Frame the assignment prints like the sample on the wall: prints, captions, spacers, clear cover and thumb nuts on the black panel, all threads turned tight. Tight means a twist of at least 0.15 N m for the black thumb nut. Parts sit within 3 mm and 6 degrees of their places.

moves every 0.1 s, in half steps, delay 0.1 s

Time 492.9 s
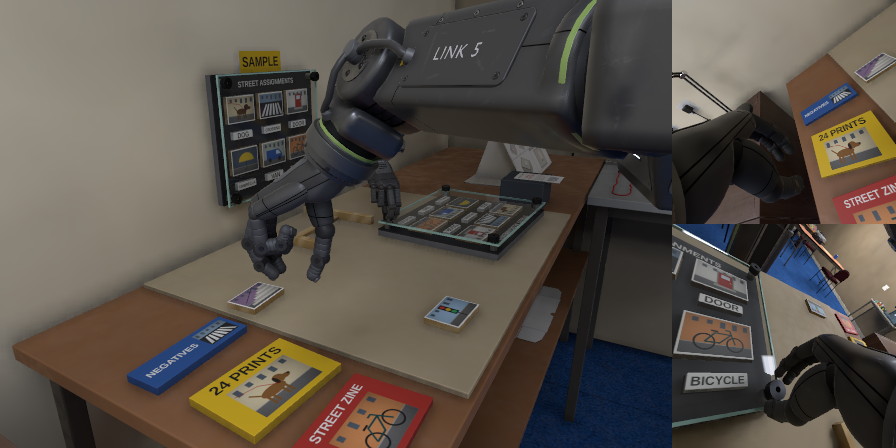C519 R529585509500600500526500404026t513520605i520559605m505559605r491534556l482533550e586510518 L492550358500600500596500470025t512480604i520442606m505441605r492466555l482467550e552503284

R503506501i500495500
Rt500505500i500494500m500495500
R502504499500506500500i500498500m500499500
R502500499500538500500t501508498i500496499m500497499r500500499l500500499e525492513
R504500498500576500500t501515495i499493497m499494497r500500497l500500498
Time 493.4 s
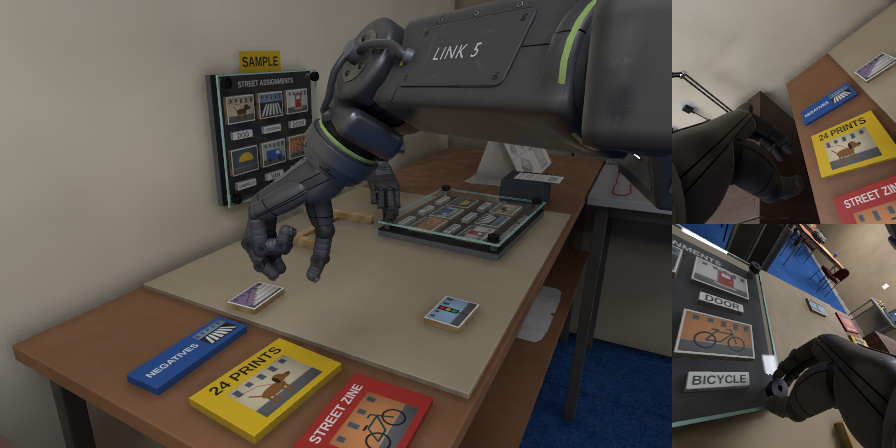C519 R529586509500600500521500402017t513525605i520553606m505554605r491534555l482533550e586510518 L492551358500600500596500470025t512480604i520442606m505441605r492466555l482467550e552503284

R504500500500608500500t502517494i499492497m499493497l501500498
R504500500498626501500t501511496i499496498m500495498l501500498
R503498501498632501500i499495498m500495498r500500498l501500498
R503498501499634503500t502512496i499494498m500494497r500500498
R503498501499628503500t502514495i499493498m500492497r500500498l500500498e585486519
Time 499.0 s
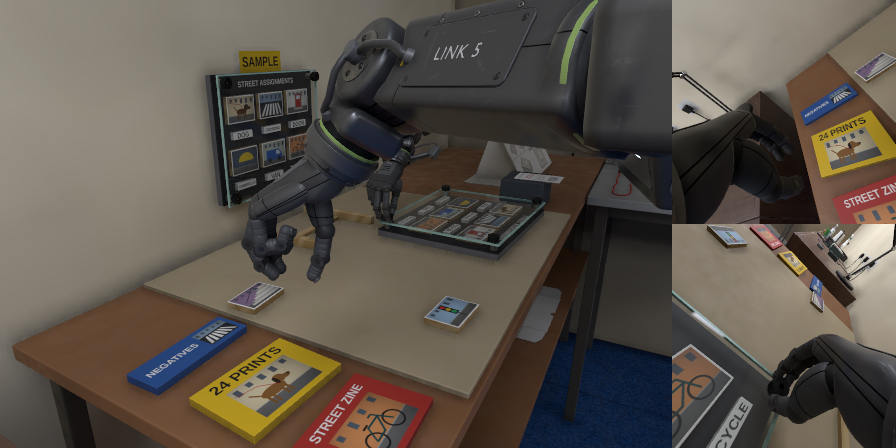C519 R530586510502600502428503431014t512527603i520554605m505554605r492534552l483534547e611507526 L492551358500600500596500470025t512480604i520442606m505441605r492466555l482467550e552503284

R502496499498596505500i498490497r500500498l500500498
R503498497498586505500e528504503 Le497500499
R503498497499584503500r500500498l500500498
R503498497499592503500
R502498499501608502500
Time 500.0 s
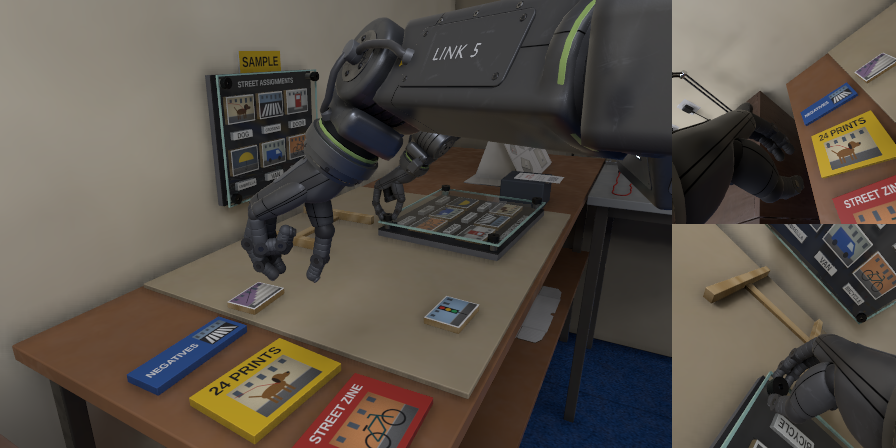C519 R530586509501600498427502569014t513527603i520554605m505553605r492534548l482535543e607511525 L492551358500600500596500470025t512480604i520442606m505441605r492466555l482467550e552503284

R502494499504570500500t499501500i500501500m500501500e438492484
R503492501503506501500t499500499i500502500m500502500
R503492501502444499500t500499499i500502500m500502500
R503492503500400500500t500499499i500503500m500503500e573480520
R503494501500376500500t500498500i500504500m500504500e585484519
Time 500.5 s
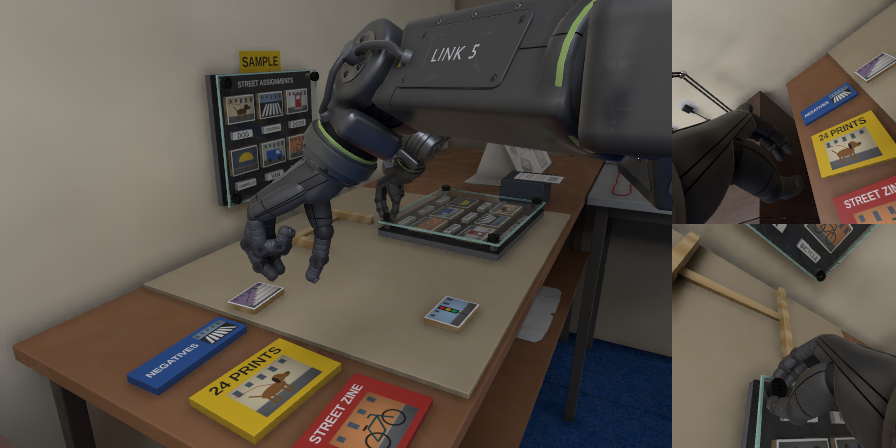C519 R530586509501600499443501582018t512524604i520556605m505555605r492534548l482535543e605509525 L492551358500600500595500470025t512480604i520442606m505441605r492466555l482467550e552504284

R504498500500366500500t500494501i500505500m500506500r500500503l500499503
R504498500501366502500i500504500
R503498501499374503500t501495501l501498503
R499496503498390505500r500500502l500499504e521494502
R497494503498406505500
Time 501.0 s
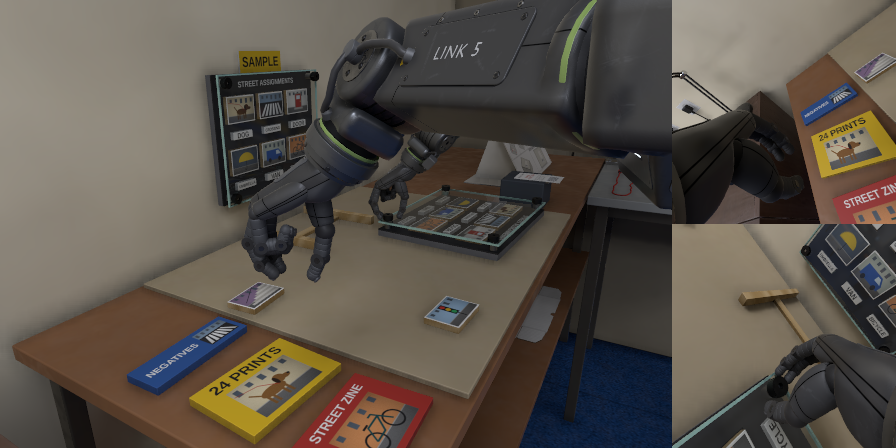C519 R531586509503600500400503507030t512518604i520561606m505561605r492534551l482533546e616506527 L492551358500600500596500470025t512480604i520442606m505441605r492466555l482467550e551503284

R495494504499416507500t500499500r499500502
R497494503500416504500
R498496501499406503500r500500502
R498496496499392503500l501500501
R498496495497378503500t500501500i500499500r500500502
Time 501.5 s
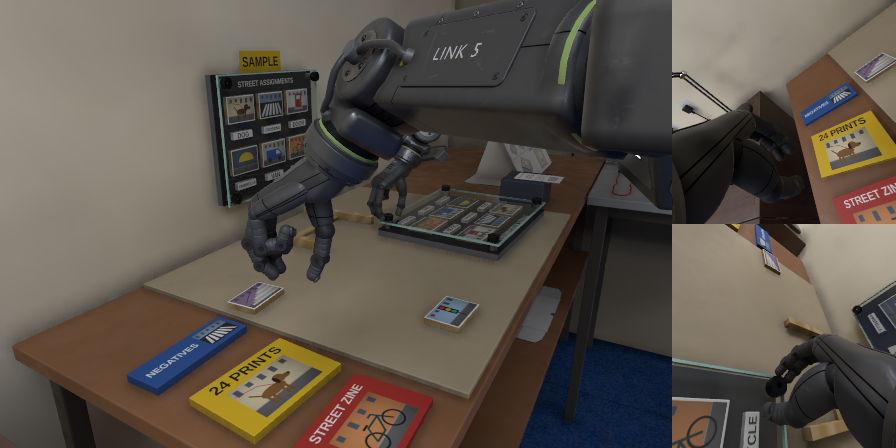C519 R530586510502600501415503447032t513517605i520562606m505561605r492534554l482533549e613509527 L492550358500600500596500470025t512480604i520442606m505441605r492466555l482467550e551503284

R498496495497368503500t500503500i500498500m500499500
R498496495496364502500t500509498i500495499m500496499r500500499l500500499e395526470
R500496496496372502500t500503500i500498500m500499500r500499500l500500499
R500496496498388501500t500508498i500495499m500496499r500500499
R502498495498404501500t500497501i500501501m501500501r500500501l500500501e406486461
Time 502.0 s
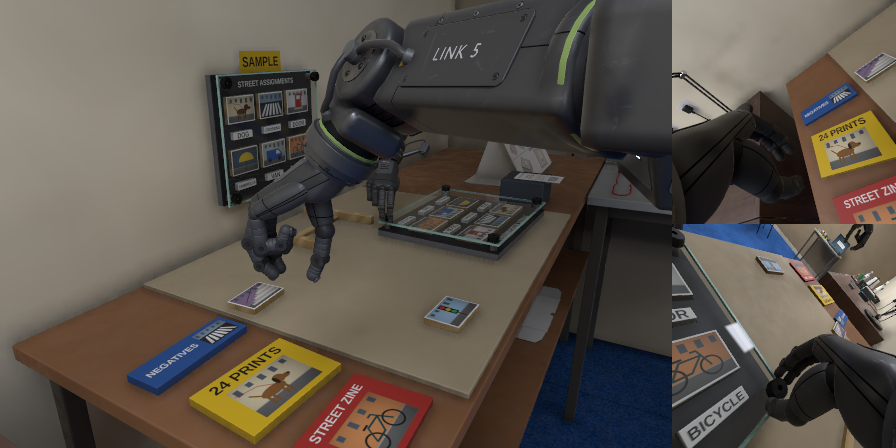C519 R530585509500600500488500401023t513523604i520558605m505559605r492534555l482533549e595514522 L492551358500600500596500470025t512480604i520442606m505441605r492466555l482467550e552504284

R504498498500430500500i500501500e419470466
R503496501502458499500t500496501
hold
hold
hold
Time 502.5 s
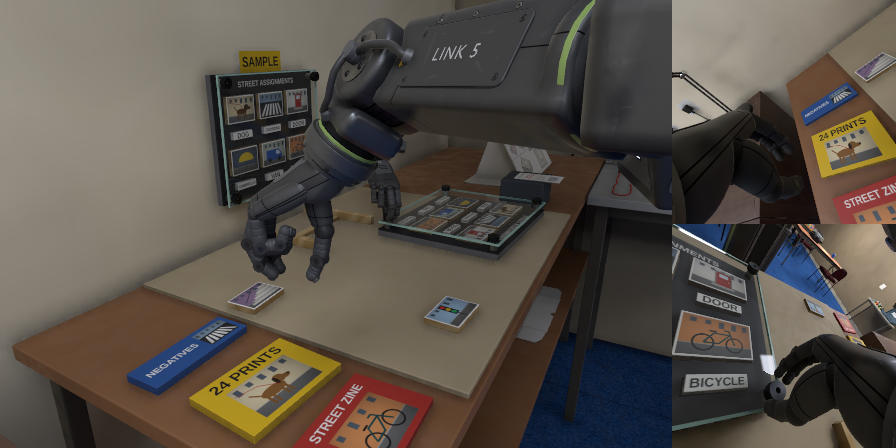C519 R530585509500600500526500403026t513520605i520559605m506559606r492534555l482533550e586510518 L492551358500600500596500470025t512480604i520442606m505441605r492466555l482467550e552503284

hold
R500502500t500505500i500497500m500495500
R500506500t500506500i500496500m500494500
Rt500506500i500496500m500494500
R502504499500506500500t500501500i500496500
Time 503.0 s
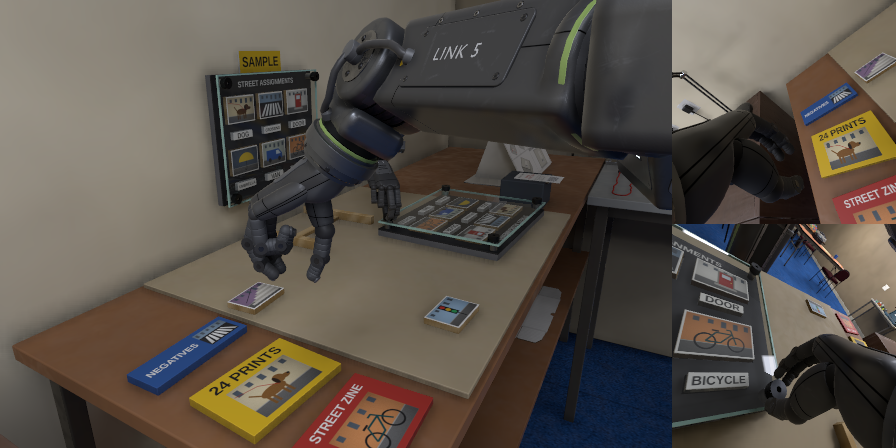C519 R529586509500600500526500404019t513524605i520556605m506554606r492534555l482533550e585511517 L492551358500600500596500470025t512480604i520442606m505441605r492466555l482467550e552503284

R504500500500538500500t500506498i500498499m499497498l500500499
R504500500500576500500t501513496i499496499m499494497r500500498l500500498e555490530
R503500501500608500500t502519494i499494498m499492496l501500498
R503500501500626500500t502517494m500491496r500500497l501500498
R503498501500634500500i499493498m500490496l501501498
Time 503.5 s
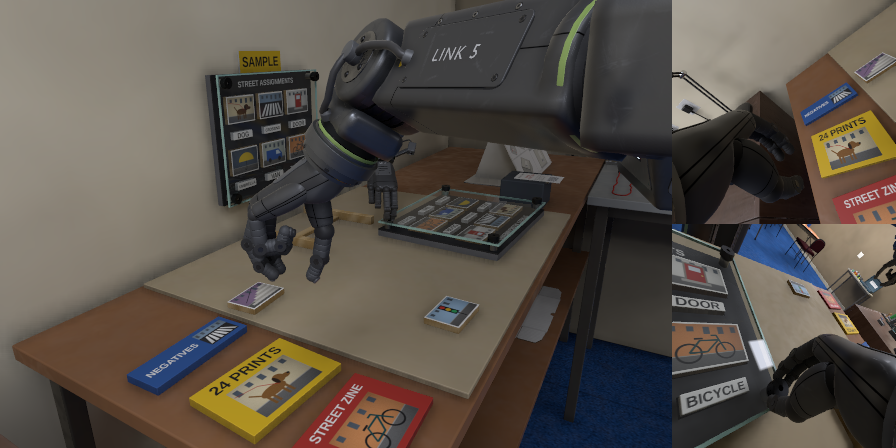C519 R530586509501600501486501401014t513527604i520553605m505554605r492534554l482533549e597509523 L492551358500600500595500470025t512480604i520442606m505441605r492466555l482467550e552504284

R504498500499636503500r500500498l501500498e603490529
R504498500499630503500r500500498l500500498e590490521
R503498501499620503500t501515495r500500498l500500498e569488513
R502498499498602505500
R502498499498588505500m499489496r500500498l500500498
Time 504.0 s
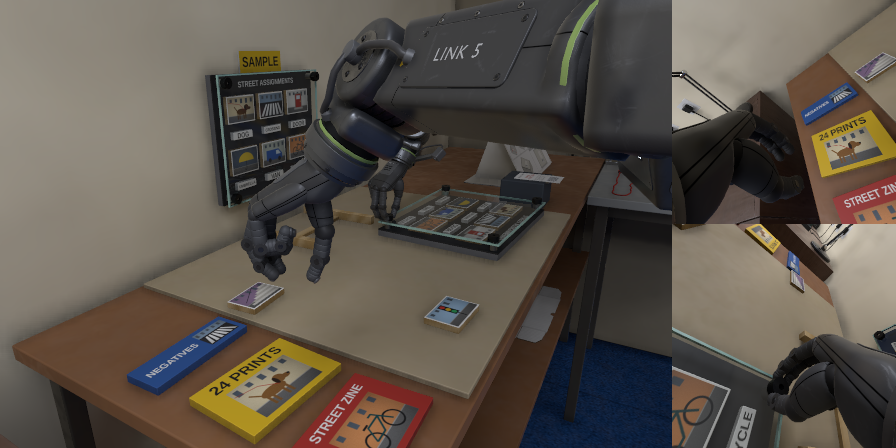C519 R530586509503600501414503450014t513527604i520554605m506554605r492534550l482533546e613506527 L492551358500600500596500470025t512480604i520442606m505441605r492466555l482467550e551503284

R503498497497582503500
R504498498499584503500
R502500499501598502500r500501498l500501499
R503498501503616501500
R501498502503628503500
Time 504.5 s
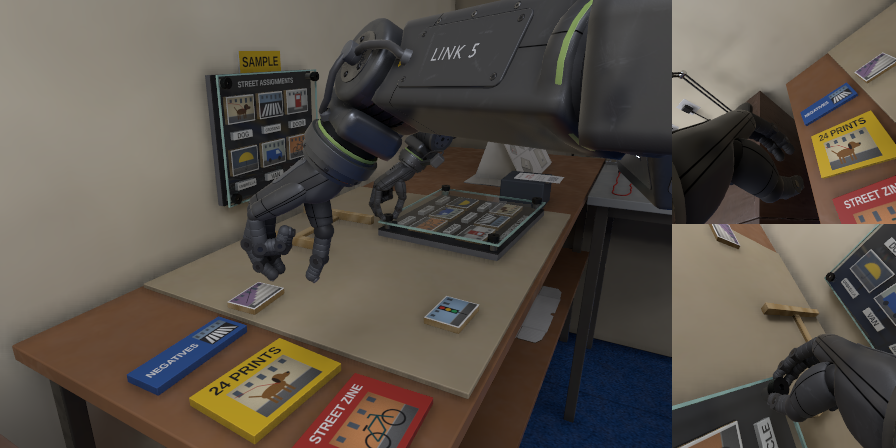C519 R530586509502600499400503509014t513528604i520554605m505555605r492534548l482534544e615507527 L492551358500600500596500470025t512480604i520442606m505441605r492466555l482467550e551503284

R501498502504636505500
R501498502504638505500t501514495i499492497m499488495r499501499l500501499e413520482
R501498502503632503500t500511497i499494498m500491497l500501500e402508476
R503496501503594501500t500504499i500498500m500497499r500501500
R503494501503546501500t500500499i500501500m500502500r501499501l500499501e455488487
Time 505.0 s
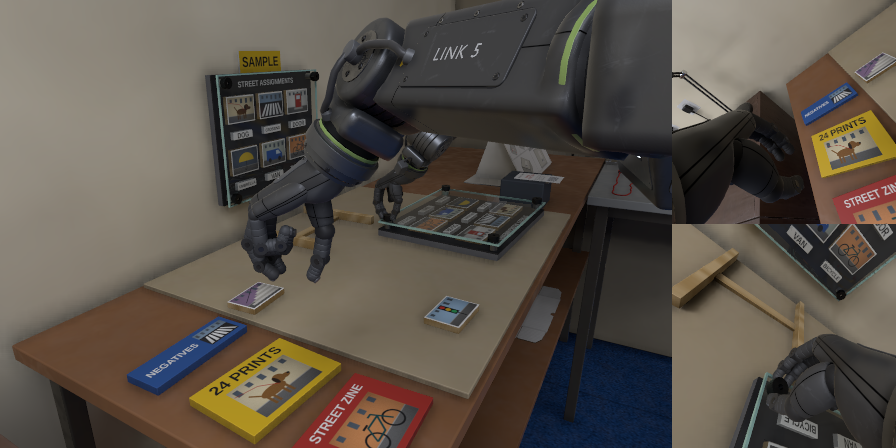C519 R530586509500600499447501585014t513526604i520553605m505554605r491535547l482535543e601510524 L492551358500600500596500470025t512480604i520442606m505441605r492466555l482467550e551503284

R503492501502478499500t500500499i500502500m500502500l500499500
R503492503500424500500t500499500i500503500m500503500
R503494501500386500500t500499500i500503500m500503500e582482522
R504496500500370500500t499495500i500506500m500506500r500500501l501500501
R503498501501366502500t499493500r499500503l501498502e578494513
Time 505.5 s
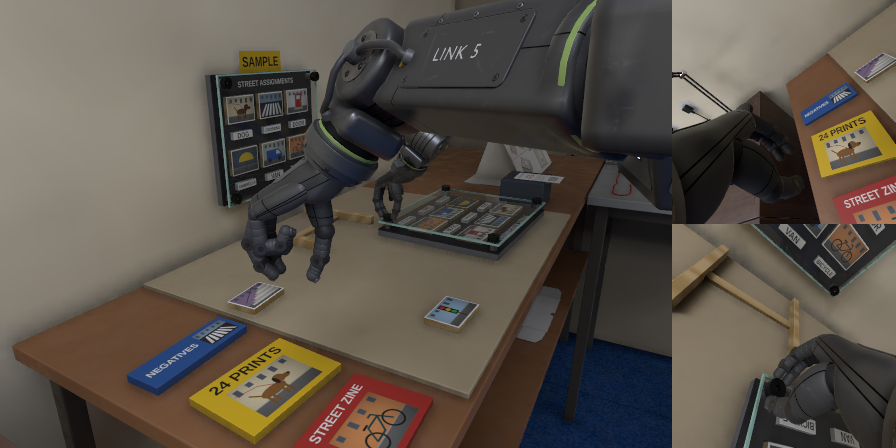C519 R530586509501600499425501566021t514524604i520557605m505558605r492534548l481534543e609507526 L492550358500600500595500470025t512480604i520442606m505441605r492466555l482467550e552503284

R503498501499368503500t499494500r499499503l501499504
R500496500499380503500r499499505e541500504
R499492503498394505500r500500504l500500503
R496494502499408507500e506508499
R495494504499416507500r500500502
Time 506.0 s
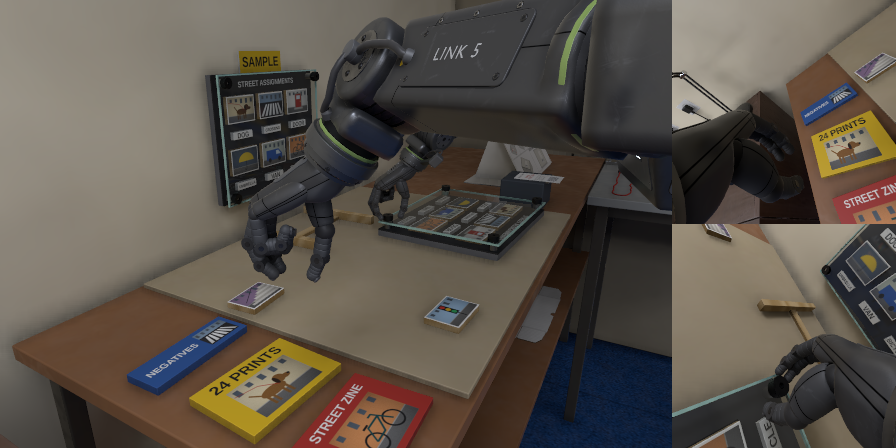C519 R531586509503600500401503488032t513517604i520561605m505562605r492534554l482533548e617506527 L492550358500600500596500470025t512480604i520442606m505441605r492466555l482467550e551504284

R497496503500414504500l500500502
R497496499499402503500
R498496496497386503500
R498496495496374502500t500502501i500498501m500497500
R498496495496366502500t500503500i500499500m500498499e403526475
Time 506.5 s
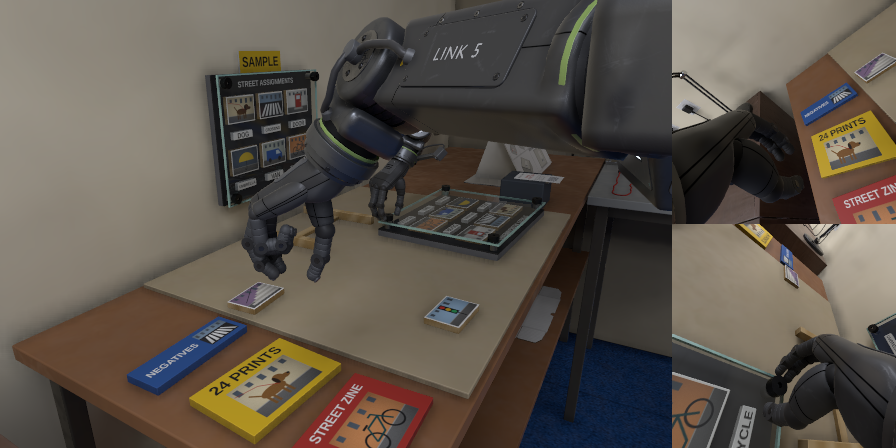C519 R530586510502600502430503429032t513517604i520561605m505562605r492533555l482533550e609511526 L492550358500600500596500470025t512480604i520442606m505441605r492466555l482467550e551504284

R499496494496366502500t501509499i499496500m500495499r500501499l500500499
R500494496496378502500t500502500i500498500m500499500r500500501l501500500
R502498495498394501500t500507498i500496499m500497499r500500499l500500499e402504463
R501498497500412500500t499497500i501500500m500501500r500500501l500500501e408472460
R502496499500442500500i500501500
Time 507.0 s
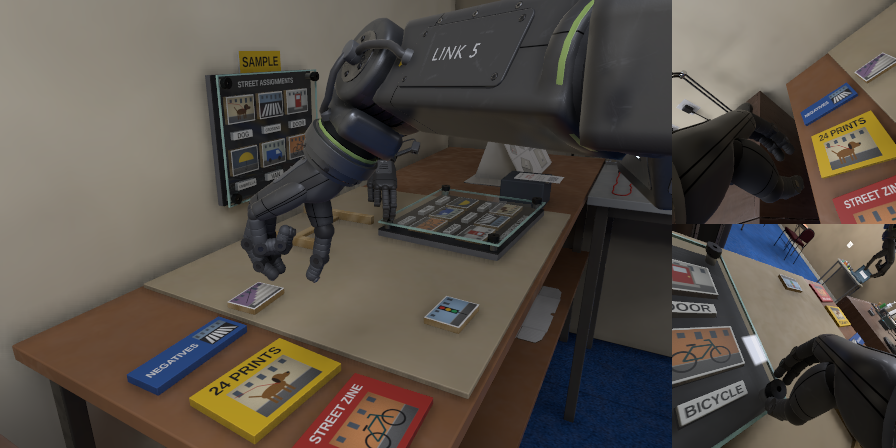C519 R530586509500600500507500400021t513523604i520557605m505557604r492534555l482533549e591513520 L492551358500600500596500470025t512480604i520442606m505441605r492466555l482467550e552503284

R501494502502468499500m500501501
Rt500498501
hold
hold
R503500501t500501500m500499500
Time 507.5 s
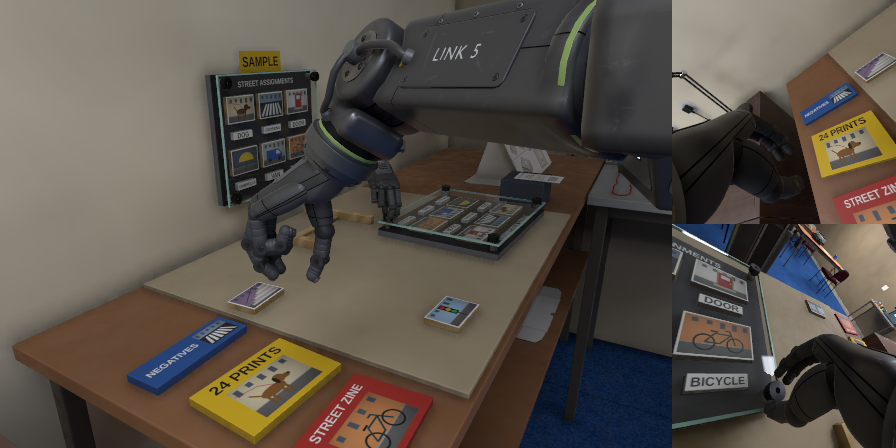C519 R530585509500600500527500404027t513519605i520559605m506558605r492534556l482533550e586511518 L492551358500600500596500470025t512480604i520442606m505441605r492466555l482467550e552504284

R503504501t500506500i500496500m500495500
R502506499
R502506499t500506500i500496500m500495500
R502504499501508502500t500501500i500499500m500499500e498498501
R503502501501540502500t500506498i500499499m500497498r500500499l501500499e522488514
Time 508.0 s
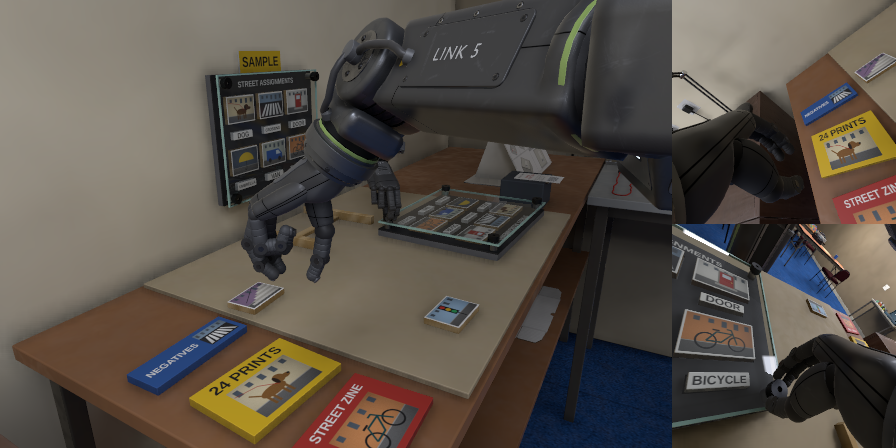C519 R530586509500600500526500404018t513524605i520555605m506554606r492534556l482533550e586511517 L492551358500600500596500470025t512480604i520442606m505441605r492466555l482467550e552503284

R503500501500576500500t501511497i499497499m500495498r500500497l501500498
R503500501500608500500t501513496i499495499m499494498e592496540
R504498500500624500500t502513496i499494499m499494498l501500498
R504498500499634503500t503514495i499493498m499493497r500500498l501500498
R504498500499636503500t503515495i499492498r500500498
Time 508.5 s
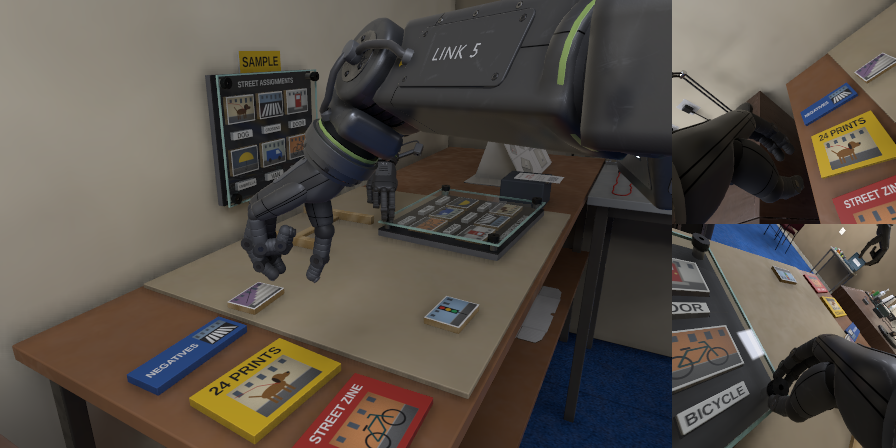C519 R530587509501600502468502405014t512527604i520554605m505553605r492534553l483533548e602509524 L492550358500600500595500470025t512480604i520442606m505441605r492466555l482467550e552503284

R503498501499630503500r500500498l500500498
R503498501499620503500i499492497m500492497r500500498l500500498e562480512
R502498499497604503500e544486505
R503498497497590503500t502513495i498491497r500500498l500500498e535498504 Le497502499
R503498497497582503500
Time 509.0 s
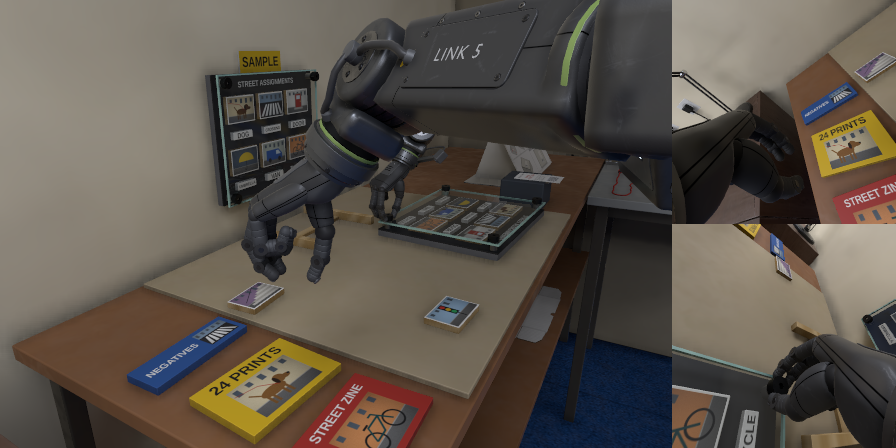C519 R530587510502600501408503462013t513528604i521555605m505553605r492533550l482533545e614506527 L492551358500600500596500470025t512480604i520442606m505441605r492466555l482467550e551504284

R503498497499584503500
R501498497501598502500r500501499l500501499
R502496499502614504500
R500496500504628505500
R500496500504636505500e433524488
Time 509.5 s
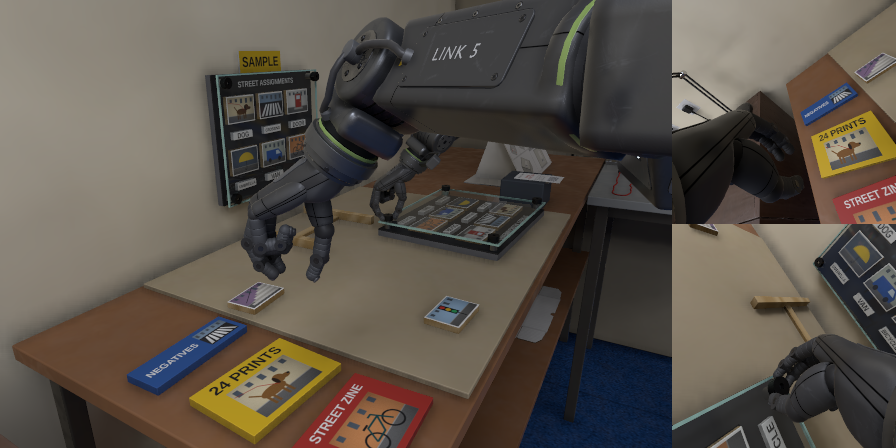C519 R530587509503600499404503526013t512528603i520555605m504554605r492534548l482534543e615509527 L492551358500600500596500470025t512480604i520442606m505441605r492466555l482467550e552504284

R500496500503638503500t502512496i498490497r500501499l500501500e411514483
R500496500503632503500t501509497i499493498m500494498e400504477
R501494502503596503500t500504499i500498499m500498499
R503492501504548500500t500501500i500501500m500501500r500499501l500499500e455492487
R503492501503480501500t500500499i500502500m500502500e508486503
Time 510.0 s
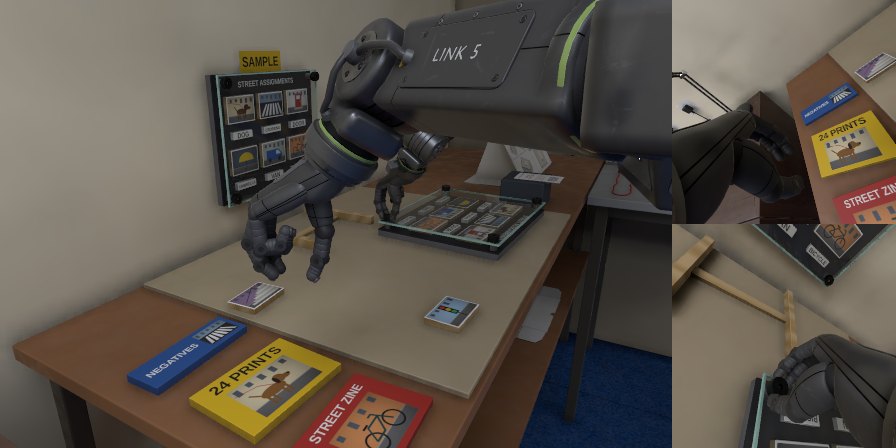C519 R530586509500600499455501589015t512526604i520555605m505553605r492535548l482535543e600511524 L491551358500600500596500470025t512480604i520442606m505441605r492466555l482467550e551504284

R503492501502424499500t500500499i500503500m500503500e550482515
R503494501500388500500t500499499i500503500m500503500e577480520
R503496501500370500500t500494500i500506500m500506500r500500501l500500501
R503498501500366500500t501492501i500504501r500500503l501499502
R503498501499368503500m500504500l501499504
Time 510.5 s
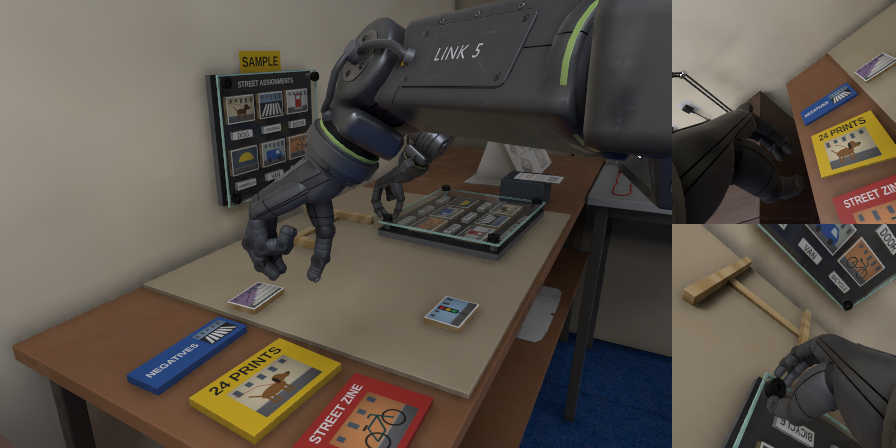C519 R530586509502600499414502551025t512522603i520560605m505558605r492534549l482533544e612507527 L492551358500600500596500470025t512480604i520442606m505441605r492466555l482467550e552504284

R501496502499380503500e532494503
R499494503498396505500t500499500m501501500r500500502e516502502
R497494503499410507500l500500501
R497494503500418504500r500500502l500500502
R497496503500412504500
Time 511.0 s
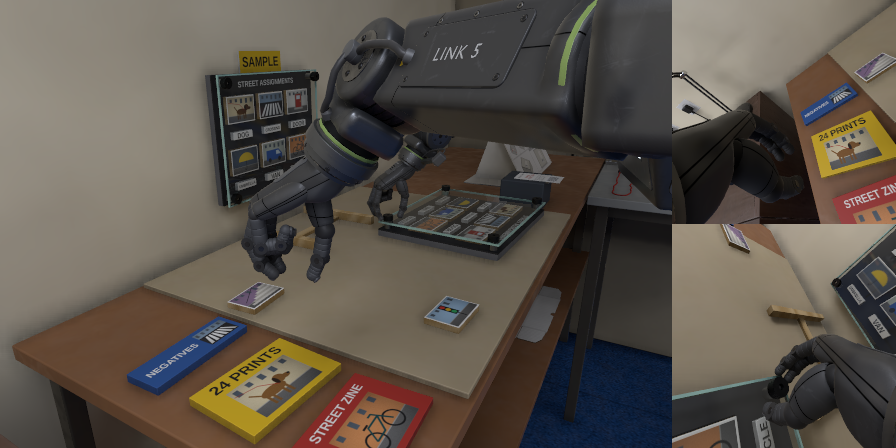C519 R530586509502600500403502477031t513517604i520562606m505561605r492534553l482532548e616507527 L492551358500600500596500470025t512480604i520442606m505441605r492466555l482467550e551504284

R497496499499402503500r500500502
R498496496497386503500l500500501
R500496496497374503500t500502501i500497500m500498501
R499496494496366502500t500503500m500499500e408524476
R500496496496366502500t500509499i499494499m500496499r499500499l500501499
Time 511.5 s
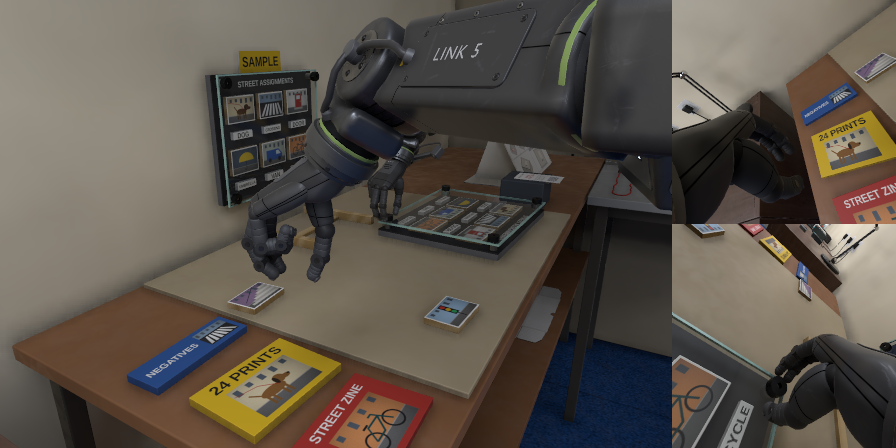C519 R530586510501600502444502417030t513518605i520560606m506561605r492534555l482532550e606512525 L492550358500600500596500470025t512480604i520442606m505441605r492466555l482467550e551504284

R500496496498378501500t500502500i500498500m500499500r499500501l500501500
R500496496498394501500t500499500i500501500m500499500r500500501l500500501e402506463
R501498497500412500500i500502500e406478461
R502498499502442499500
R501496502502468499500
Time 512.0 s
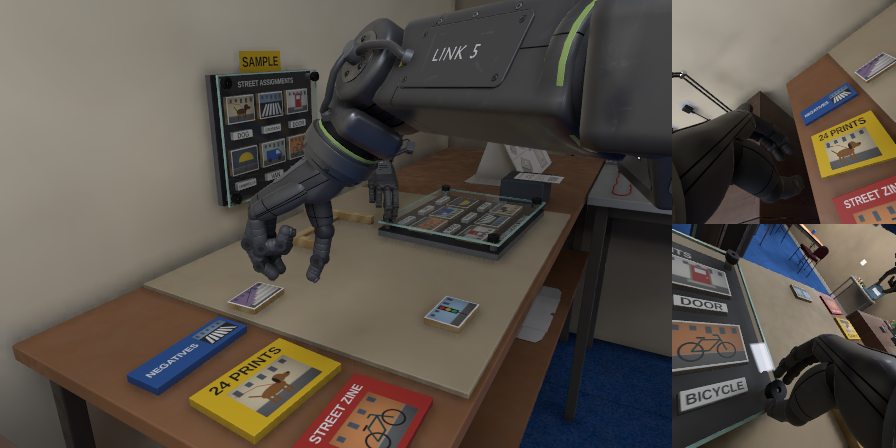C519 R530586509500600499518500402026t513520604i520559605m506559605r492534556l482533550e588512519 L492551358500600500596500470025t512480604i520442606m505441605r492466555l482467550e552504284

hold
hold
hold
hold
R502502499t500505500i500496500m500496500
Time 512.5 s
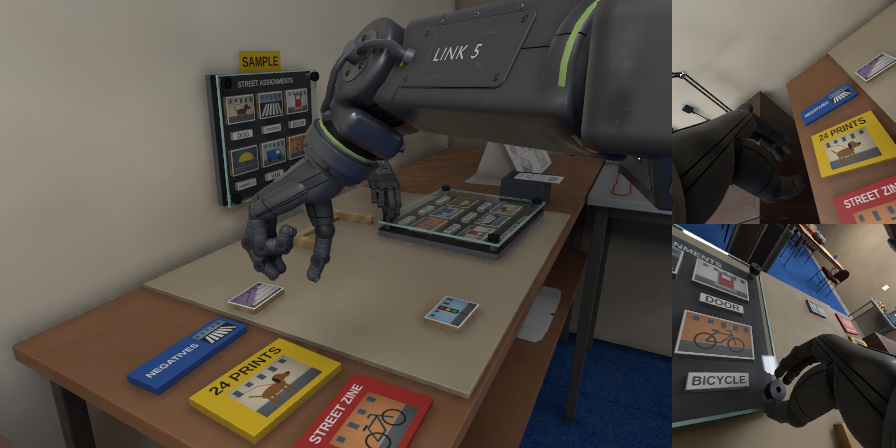C519 R530585509500600500526500404026t513520604i520559605m506559605r492534556l482532550e586511518 L492551358500600500596500470025t512480604i520442606m505441605r492466555l482467550e552504284

R502506499
Ri500496500m500496500
R502504499500508500500
R502500499500538500500t500504499r500500499l500500499e525492513
R504500498500576500500t501510497i499496499m499496498r500500498l501500498
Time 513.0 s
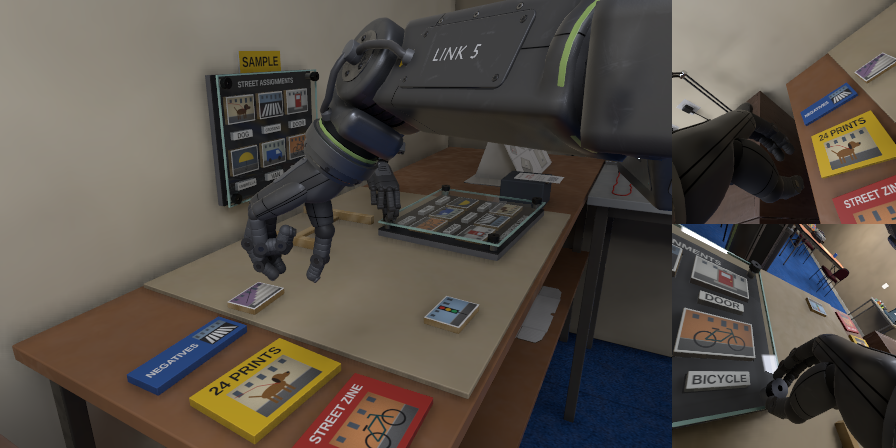C519 R529586509500600500521500402018t513524604i520554605m506554605r492534555l482532550e587511518 L492551358500600500596500470025t512480604i520442606m505441605r492466555l482467550e552504284

R504500500500608500500t501517495i499493498m499493497r500500497
R504498500500626500500t502515495l501501498
R504498500499632503500t502516495i499493498m500492498r500500498l501500498
R504498500499634503500i499492498m500492497r500500498
R504498500499628503500m500491497r500500498l500500498e583482520
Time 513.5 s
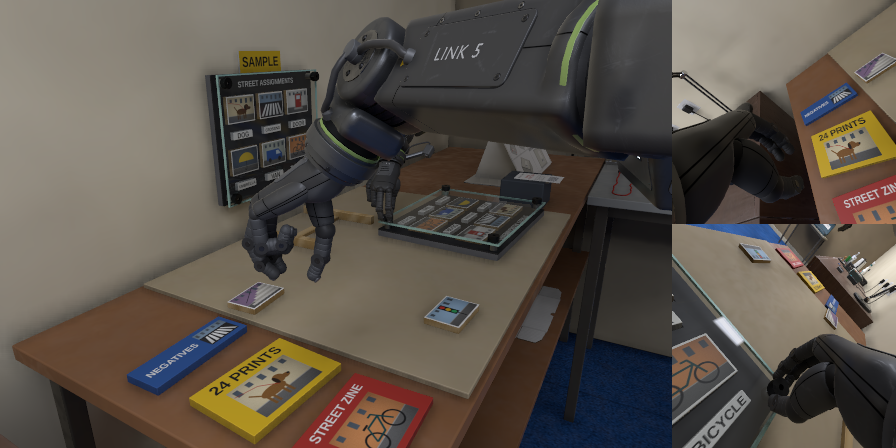C519 R530587509501600502442502418014t512527604i520553605m505554605r492534552l483533547e606508525 L492551358500600500596500470025t512480604i520442606m505441605r492466555l482467550e552504284

R503498501499620503500t503514495r500500498l500500498e567482512
R502498499499604503500
R501498497497590503500i498491497r500500498l500500498e527486506
R503498497497582503500
R503498497499584503500
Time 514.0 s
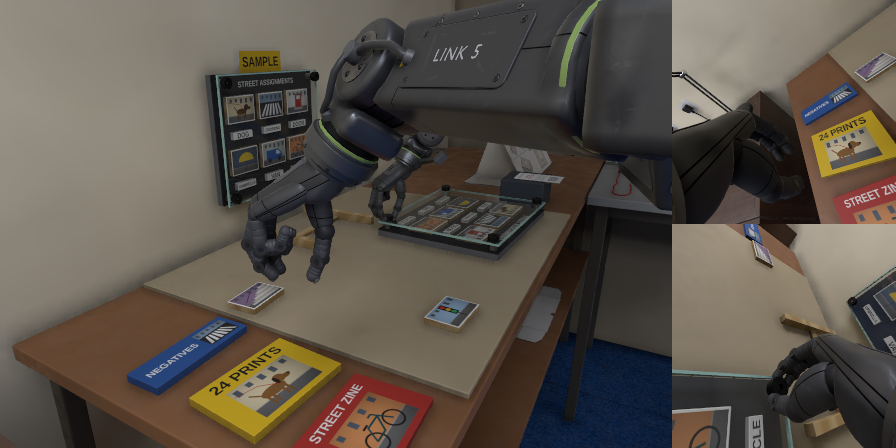C519 R530587509502600500403502478014t513527604i520554605m505554605r492534549l482533544e615505527 L492551358500600500596500470025t512480604i520442606m505441605r492466555l482467550e551504284

R504498498501598502500r499501498l500501499
R502498499503614503500
R501498502503628503500
R501498502503636503500e432516489
R501498502503638503500
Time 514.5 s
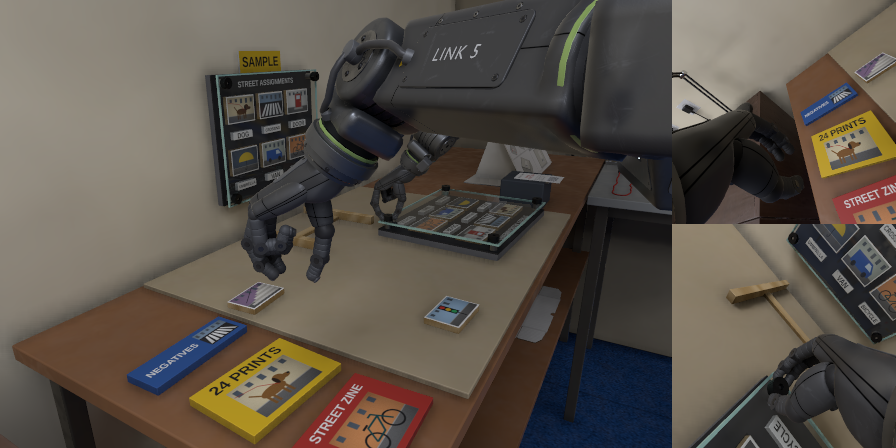C519 R530587509502600498415502552014t513527604i520554605m505554605r491535547l482534543e612509527 L492550358500600500596500470025t512480604i520442606m505441605r492466555l482467550e552504284

R500498500503630503500t501510497i499493498m500493497r500501500l500501500e402508476
R502496499504596500500t500504499i500498499m500498499
R502494499503548501500t499500500i500501500m500501500r500499500l500499500e455490487
R503492501502480499500i500502500m500502500r500499500l500499500
R503492503502424499500t500499499i500503500m500502500
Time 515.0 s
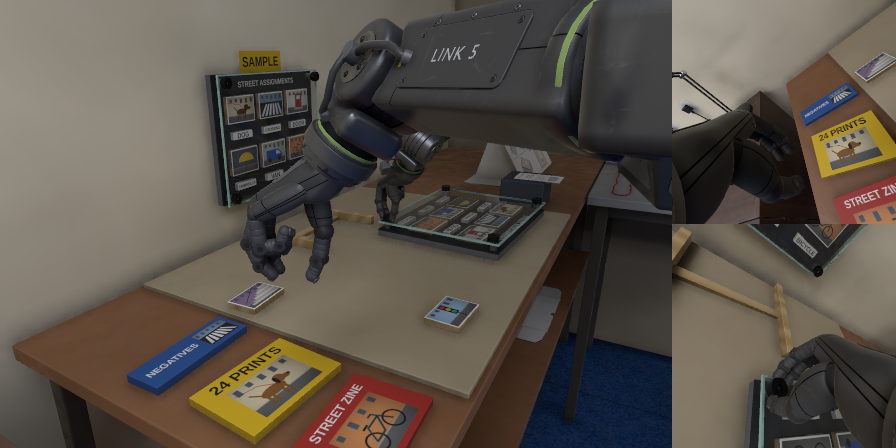C519 R530586509500600499455501589018t512525604i520555605m505555605r492534548l482534543e600509524 L491551358500600500595500470025t512480604i520442606m505441605r492466555l482467550e552504284

R503494503502386499500t501499499i500503500m500503500
R503496501500370500500t500495500i500506500m500506500r500500501l501500501
R503498501500366500500t500493500l501499502
R503498501499368503500t500494501r500500504l501499504
R503496501500380504500e539496504
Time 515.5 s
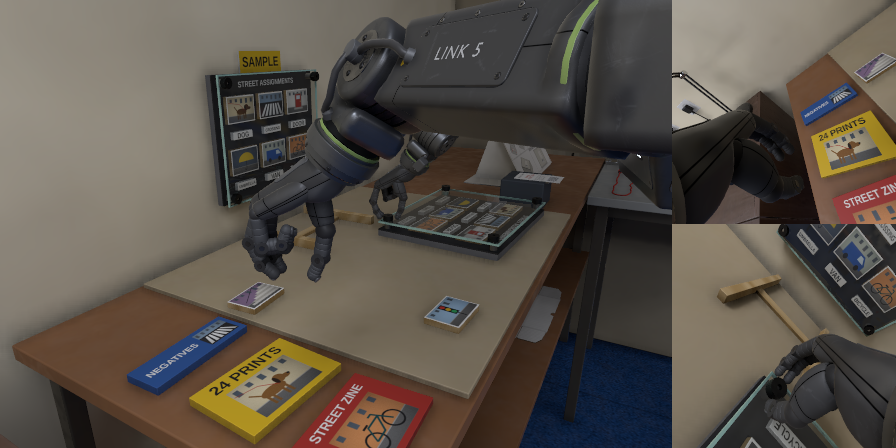C519 R530586509503600500403503526030t512518604i520561605m505561605r492534549l482533545e614507527 L492550358500600500596500470025t512480604i520442606m505441605r492466555l482467550e551503284

R499494503498396505500
R497494503501410506500r500500502l500500501e504510498
R495494504500418504500l500500501
R497496503499412503500r500500502l500500501
R500496500499400503500l500500501
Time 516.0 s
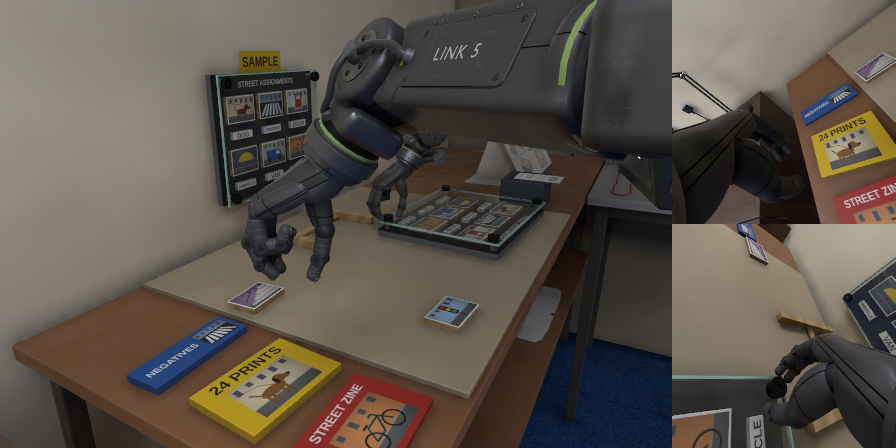C519 R530586510502600501408503461032t512517604i520561605m505562605r492534553l482532548e616508527 L492550358500600500596500470025t512480604i520442606m505441605r492466555l482467550e551504284

R498496496497386503500r500500502l500500502
R498496495495374504500t500503500i500498500m500498500r500500502
R498496495495366502500t500504500i500499500m500499500r500500501e403524475
R499496494496366502500t501509498i499496499m500496499r500500499l501501499
R500496496498378501500t500501500i500501500m500499500r500500501l501500500
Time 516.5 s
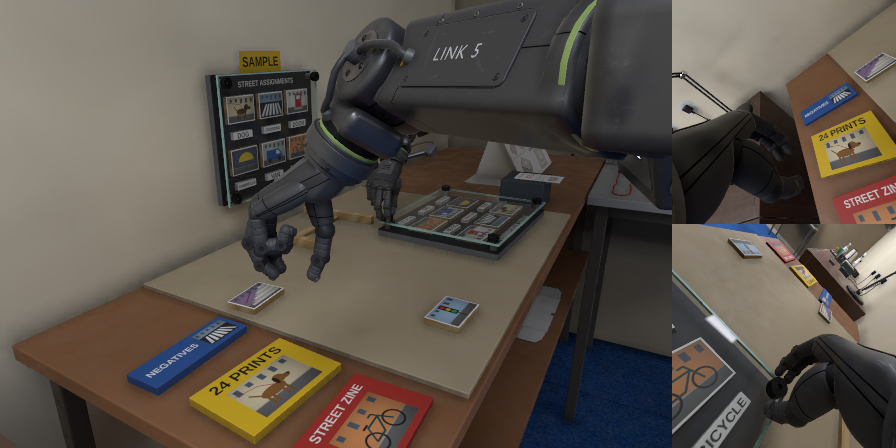C519 R530586510501600501469501405026t513521604i520560605m505560605r492534555l482533550e601513524 L492551358500600500596500470025t512480604i520442606m505441605r492466555l482467550e551504284

R500496496498394501500t500506499i500497500m500497499r500500499e404504462
R503498497500412500500t499497501i500500501m500500501r500500501l500500501e410474461
R502496499500442500500t500503500i500499500m500498500
Rt500497501m500501501
R502498504502488499500t500497500
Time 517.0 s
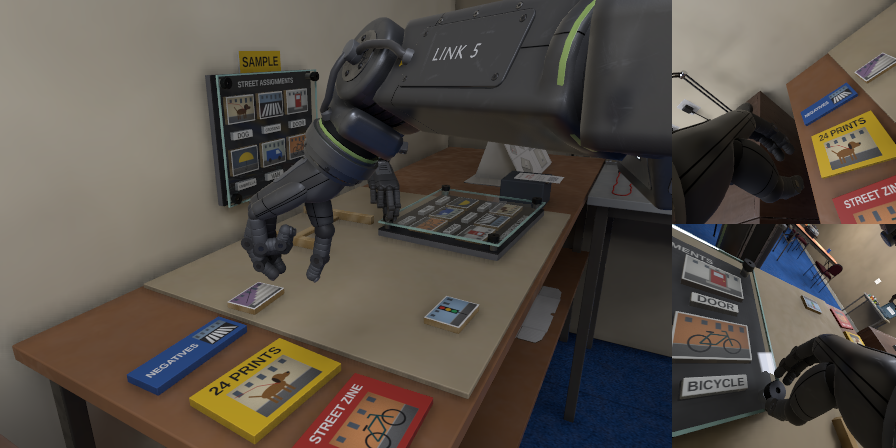C519 R529585509500600499524499403023t513523604i520558605m505558605r492534556l482533550e587511518 L492551358500600500596500470025t512480604i520442606m505441605r492466555l482467550e552504284

R503498501
Rt500499500
Ri500501501m500499500
R502502499t500505500i500497501m500495500
R502506499t500505500i500496500
Rt500505500i500494500m500495500
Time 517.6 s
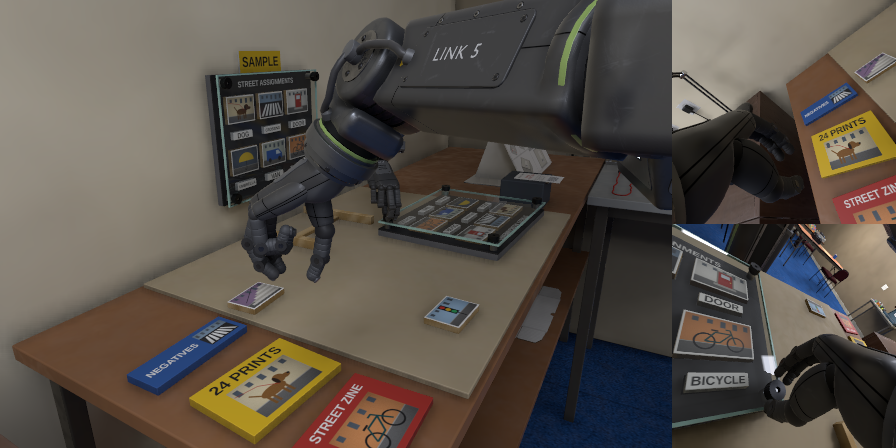C519 R529586509500600500526500403022t513522604i520557606m505556606r492534556l482533550e586511517 L492551358500600500596500470025t512480604i520442606m505441605r492466555l482467550e552504284

Rt500501500i500498500m500499500
R503502501500520500500t501512496i499493498m500494497r500500499l500500499e513494505
R503502501502554499500t502521492i498489496m500490495r500500497l500500498
R504500500502586499500t502522491i498489496m500490495l501500498
R504498500500608500500t503522491i498489496m499490496l501500498
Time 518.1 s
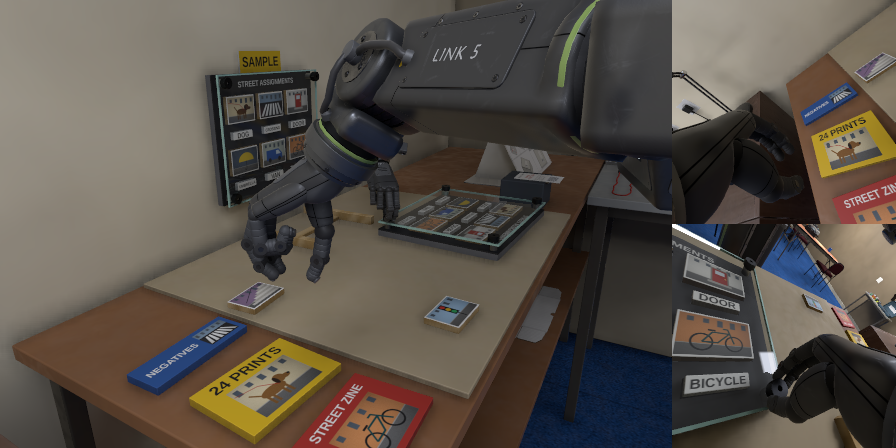C519 R529587509501600501510501401014t512526604i520553605m505553604r492534554l482533549e591510520 L492551358500600500595500470025t512480604i520442606m505441605r492466555l482467550e552504284

R504498500499616503500t504525489i498487495m499488495r500500498l501500498
R504498500499620503500r500500498
R503498501499620503500t504523490r500500498l500500498
R503500501500620500500t504522491i498488496m500489495r500500498l500500498
R502498499498610501500t503520492i498489496r500500498e562486512 Le497500499
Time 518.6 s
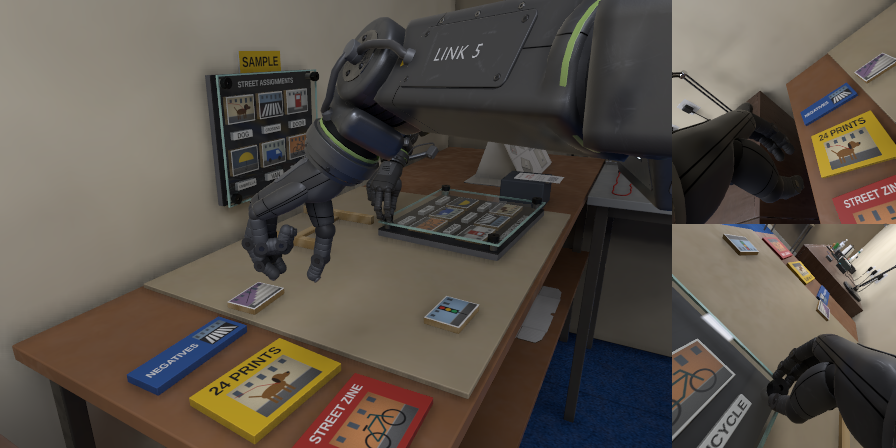C519 R530587509501600501435502424013t512528603i520553605m504553605r492534551l483533546e609507526 L492551358500600500596500470025t512480604i520442606m505441605r492466555l482467550e552504284

R504498498499598503500t502518493m500490496r500500498l500500498e551496506
R504498498497586503500t502517493r500501498l500501498e539506504
R502498499497578503500t502517494 Le501492502
R504498498499580503500i498489496m501491496
R504498498501588502500
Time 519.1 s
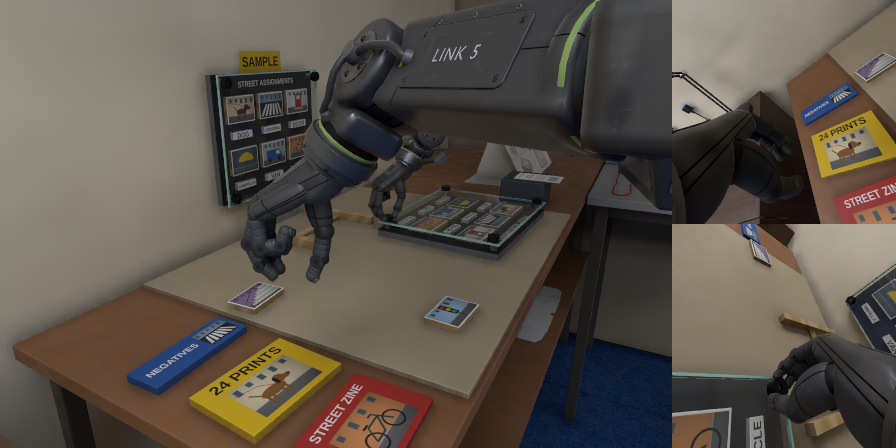C519 R530587509502600500402501479013t513527603i520554605m504553605r492535548l482534543e616507527 L492551358500600500596500470025t512480604i520442606m505441605r492466555l482467550e551503284

R502498499501594502500m500490496r499501499l500501499
R502498499502594504500
R500498500502592504500
R500498500501590502500
R500498500501590502500t502518493i498487496r500501500
